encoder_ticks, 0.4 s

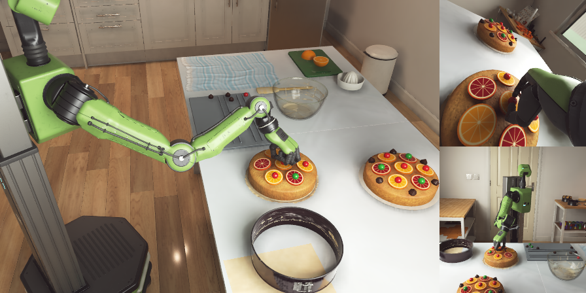R joints 44 40 70 -96 50, 566 -563 69, 0 0 -100, 28 -96 0, 7, tips 17 30 107, 18 60 108, 6 44 66, -10 41 59. Torso joints 537. Base. Camera -259 -1182 907, 52 60 -61, 75 -66 0
2548,2502,2848,955,2615,7,17,30,107,18,60,108,6,44,66,-10,41,59,537,0,0,2048

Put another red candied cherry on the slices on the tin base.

2564,2504,2869,929,2593,17,17,22,108,17,69,107,6,43,68,-10,41,61,537,0,0,2048
